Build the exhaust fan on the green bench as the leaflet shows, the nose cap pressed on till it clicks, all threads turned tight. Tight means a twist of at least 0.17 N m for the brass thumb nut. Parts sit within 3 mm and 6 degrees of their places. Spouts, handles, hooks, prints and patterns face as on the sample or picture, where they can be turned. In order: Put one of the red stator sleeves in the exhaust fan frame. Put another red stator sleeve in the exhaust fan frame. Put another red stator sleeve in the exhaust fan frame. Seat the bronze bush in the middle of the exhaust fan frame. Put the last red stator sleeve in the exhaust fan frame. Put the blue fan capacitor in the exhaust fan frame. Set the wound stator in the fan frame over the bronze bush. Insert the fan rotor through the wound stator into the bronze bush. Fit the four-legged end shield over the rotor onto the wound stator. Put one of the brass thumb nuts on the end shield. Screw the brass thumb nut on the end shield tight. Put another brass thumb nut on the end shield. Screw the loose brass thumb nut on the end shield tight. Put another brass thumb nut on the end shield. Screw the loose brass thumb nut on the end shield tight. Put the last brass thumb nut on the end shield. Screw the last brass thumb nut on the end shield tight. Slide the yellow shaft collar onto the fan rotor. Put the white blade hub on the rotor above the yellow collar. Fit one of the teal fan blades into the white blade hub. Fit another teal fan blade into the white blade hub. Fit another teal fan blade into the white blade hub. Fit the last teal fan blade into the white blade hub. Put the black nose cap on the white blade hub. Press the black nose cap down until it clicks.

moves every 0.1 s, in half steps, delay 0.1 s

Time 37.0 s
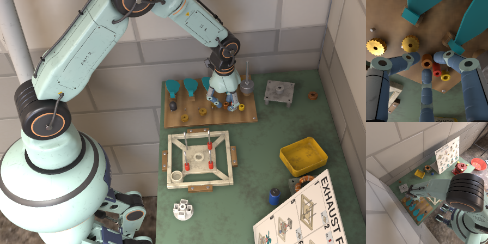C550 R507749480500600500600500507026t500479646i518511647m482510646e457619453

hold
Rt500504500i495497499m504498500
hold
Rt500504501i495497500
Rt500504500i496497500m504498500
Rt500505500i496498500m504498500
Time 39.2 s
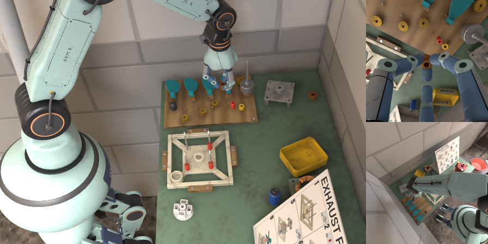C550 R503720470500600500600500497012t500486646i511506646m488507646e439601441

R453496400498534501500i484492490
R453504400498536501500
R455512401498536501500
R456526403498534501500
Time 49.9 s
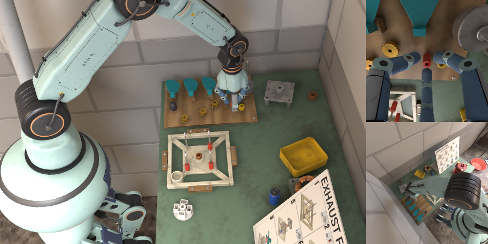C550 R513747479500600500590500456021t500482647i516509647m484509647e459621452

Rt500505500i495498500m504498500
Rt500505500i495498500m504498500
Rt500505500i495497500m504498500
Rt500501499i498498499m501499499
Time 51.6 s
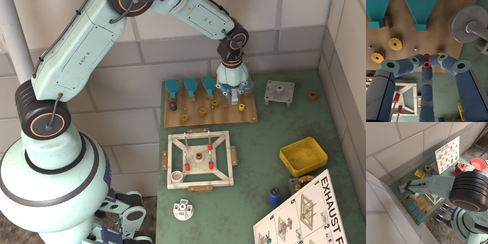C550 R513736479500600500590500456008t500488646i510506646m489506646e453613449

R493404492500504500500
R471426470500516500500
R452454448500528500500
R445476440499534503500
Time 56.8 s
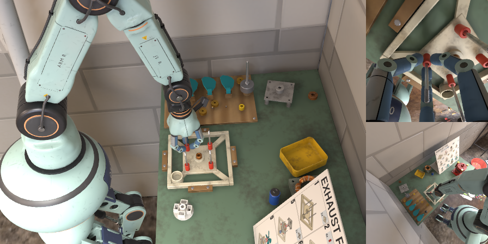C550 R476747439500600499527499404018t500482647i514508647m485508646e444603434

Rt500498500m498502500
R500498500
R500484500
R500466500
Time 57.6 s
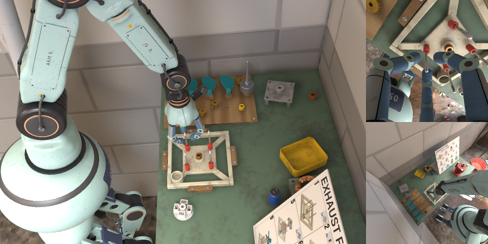C550 R476732439501600500528499404024t500480647i517510646m483510646e430595431

R500464500
hold
R500500500
hold
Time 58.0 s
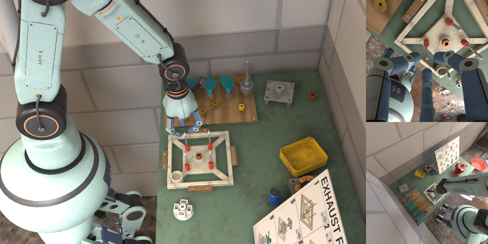C550 R476727439500600499527499404024t500480647i517510646m483510646e426593431

R500498500t500495500i504502500m496502500
R510486492t500492500i507504500m493504500
R524470480
R546460463
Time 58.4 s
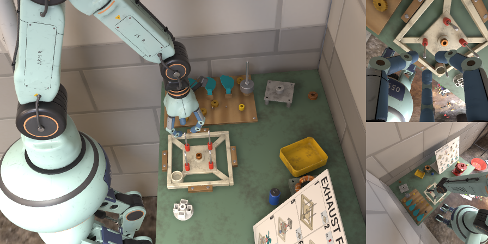C550 R479724437500600500527500404036t500473647i522513646m478513646e425593430

R565458447
R577460438
R582462434
R582466434
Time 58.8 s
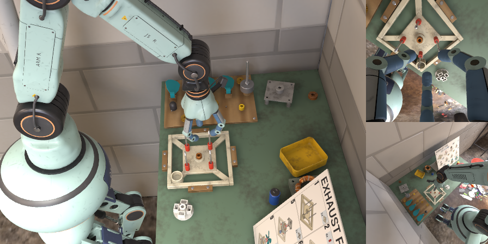C550 R494715424500600500527500404040t500472647i524514647m476514646e429594426

R580468437
R582472434
R583474433
R585478433
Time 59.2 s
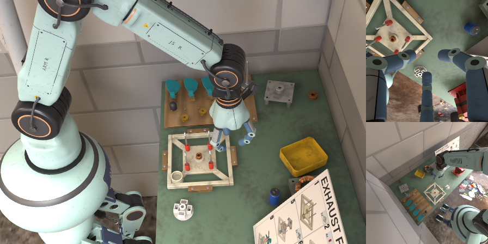C550 R512708410500600500528500404040t500472647i524514647m476514646e439599422

R585482431
R583490431
R580502435
R554542457
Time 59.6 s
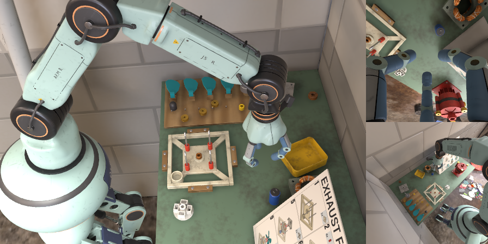C550 R530706395499600500527500404040t500472647i524514647m476514646e453609414

R525586482
R507604495
R502604499
R500584500
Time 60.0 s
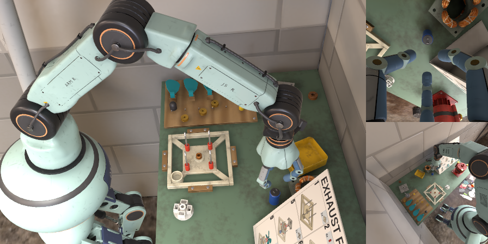C550 R534726392500600500527500404040t500472647i524514647m476514646e462618412

R500560500
R498532501
hold
hold
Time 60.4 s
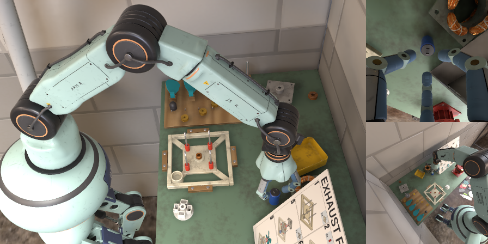C550 R534735392500600500527500404040t500472647i524514647m476514646e465622411

hold
R505508502500514500500
R508518505500526500500
R508532505500526500500
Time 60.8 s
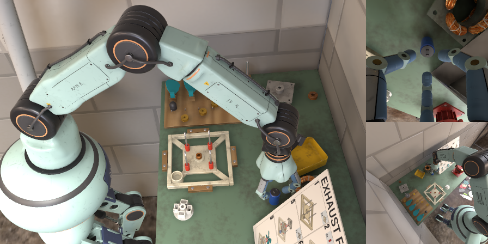C550 R535737393500600500518500402040t500472647i524514647m476514646e466623411

R506540504502520499500
R503542501502512499500
R502536499500504500500
R500522500
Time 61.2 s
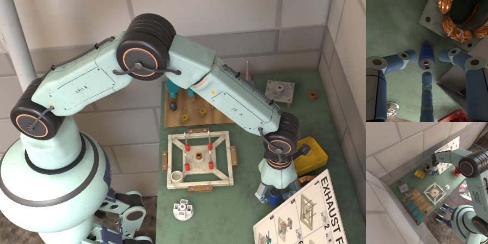C550 R535745393500600500508500400040t500472647i524514647m476514646e469628410

hold
hold
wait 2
Rt500505500i496498500m504498500
hold
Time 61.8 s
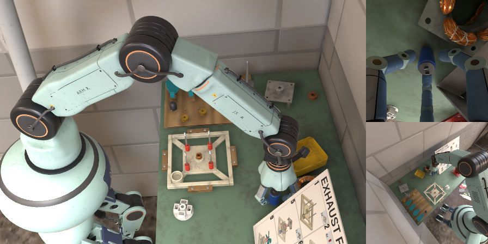C550 R535746393500600500508500400040t500472647i524514647m476514646e470628410

Rt500505500i496498500
Rt500505500i496497500m504498500
Rt500505500i496497500m504498500
Rt500505500i496497500m504498500
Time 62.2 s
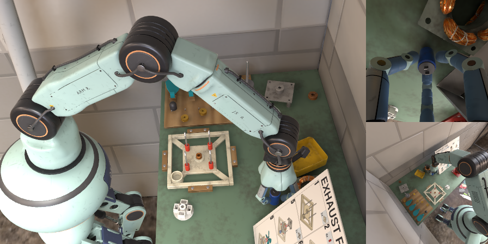C550 R535746393500600500508500400029t500479647i520511647m480512646e469628410

Rt500505500i495497500m504498500
Rt500506498i492496497m507496497
Rt500517490i478487486m521487487
Rt500527482i467481473m533481474
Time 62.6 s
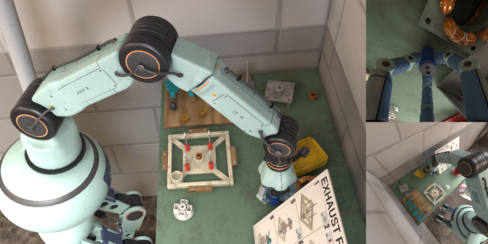C550 R535746393500600500508500400023t500482647i517510647m482510646e469628410

Rt500529480i464479469m536479470
Rt500528482i465480471m535480471
hold
Ri466479472
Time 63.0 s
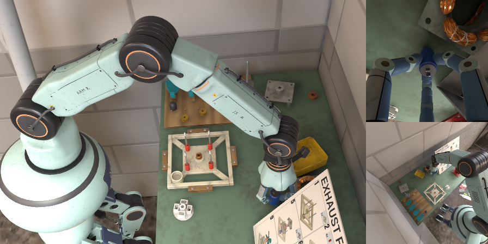C550 R535746393500600500508500400021t500484645i516510646m483510646e470628410

hold
R500488500
R500468500
R500442500
R500418500
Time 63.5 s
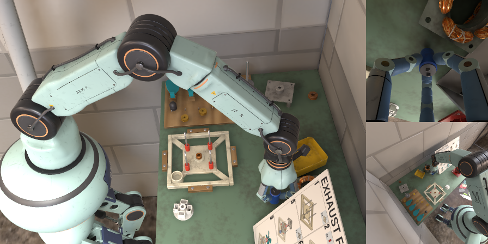C550 R535741393500600500508500400021t500484645i516510646m483510646e467625411

R500402500
R500396500
R500396500
R498394501
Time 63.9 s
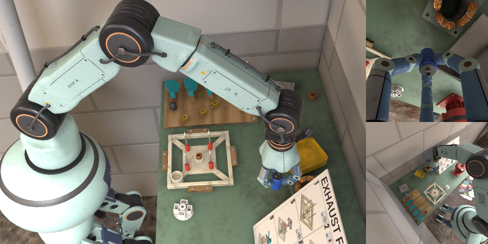C550 R536720393500600500508500400021t500484645i516510646m483510646e459615413

R475416508500494500500t500527483m536481471
R438454518501482502500
R411488526501474502500
R404510529500468500500
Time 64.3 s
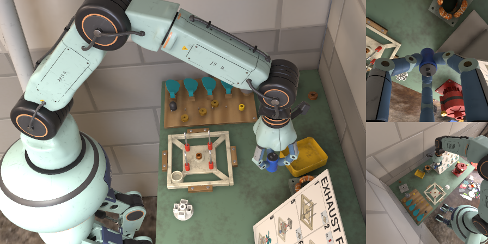C550 R527705396500600500517500401021t500484645i516510646m483510646e448605416

R402522529498466501500
R406524528499466503500
R408526529501464502500
R410530528501464502500
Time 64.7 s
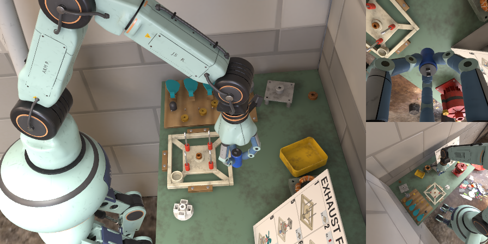C550 R506709402500600500541500409021t500484645i516510646m483510646e434596420

R409534527501464502500
R409536527501464502500
R410538528500466500500
R408542529498468501500
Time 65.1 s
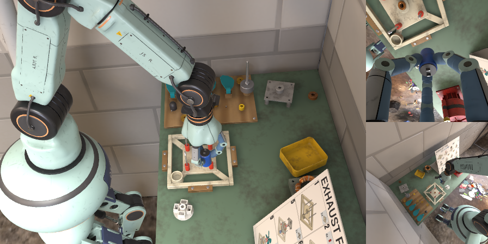C550 R486717408500600500565500424021t500484645i516510646m483510646e425592423

R418552526499474503500
R436564518501480502500
R459566511501486502500
R482556505
